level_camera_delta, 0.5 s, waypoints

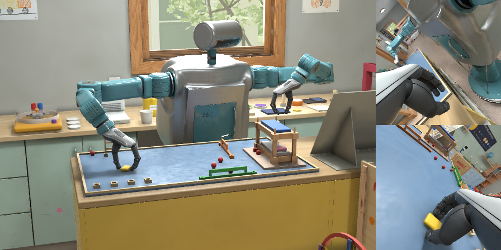R -224 566 1731, 0 100 0, 97 0 -23, 36, tips 15 21 125, 24 72 125, 7 72 126. L 387 470 2145, 0 100 0, 99 0 17, 22, tips 15 -28 124, 23 -65 125, 6 -65 125. Base. Camera 591, 0 24 97, 100 1 0

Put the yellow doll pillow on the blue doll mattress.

R500502500501500499475t500509499i500493500m500491499 L500500500500500500501t500501500i500500501m500500501 B500500500
